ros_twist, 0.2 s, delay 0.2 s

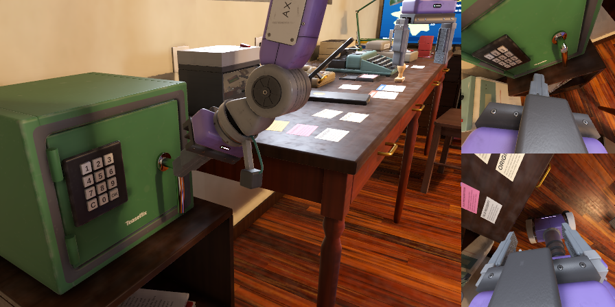R 422 78 951, 0 0 -100, 0 -100 0, 94. L 272 620 810, 49 59 -64, 36 -81 -47, 0. Camera -297 645 1048, 92 -18 -36, -20 -98 -2

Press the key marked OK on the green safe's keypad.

right_twist: {linear: {x: 0.000, y: 0.000, z: 0.000}, angular: {x: 0.00, y: 0.00, z: 0.00}}
right_gripper: {position: 0.094}
left_twist: {linear: {x: -0.012, y: 0.168, z: -0.118}, angular: {x: 0.00, y: 0.00, z: -0.02}}
left_gripper: {position: 0.000}
